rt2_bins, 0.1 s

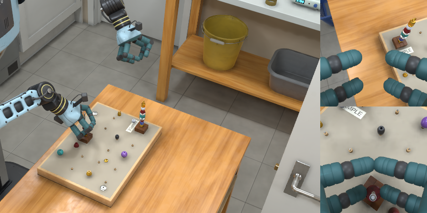R 475 6 965, 58 41 -71, 58 -82 0, 0, tips 19 -6 108, 19 7 108, -19 14 109, -19 -15 109. L 528 242 1104, 66 -24 -71, -34 -94 0, 22, tips 19 19 109, 19 -19 109, -19 -19 109, -19 19 109. Base. Camera 1072 -954 2086, -27 70 -67, 90 42 8

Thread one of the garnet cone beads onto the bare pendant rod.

0 128 128 128 128 128 128 255 128 127 128 128 128 128 128 128 128 128 128 128 128 128 128 128 128 128 205 128 128 128 128 128 128 128 128 128 128 128 128 128 128 128
